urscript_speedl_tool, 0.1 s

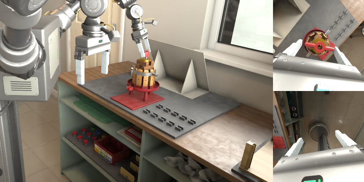R -111 270 770, 0 100 0, -47 0 -88, 110. L 73 332 1353, 35 93 -11, -29 0 -96, 106. Base. Camera 598, 3 38 93, 100 -8 0

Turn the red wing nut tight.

speedl(in_tool([0.000, 0.000, 0.000, 0.00, 0.00, 0.00]), a=5) # right
rq_move(0) # right
speedl(in_tool([0.030, 0.014, 0.009, -0.02, -1.35, 0.01]), a=5) # left
rq_move(10) # left
set_base([0.000, 0.000, 0.00])
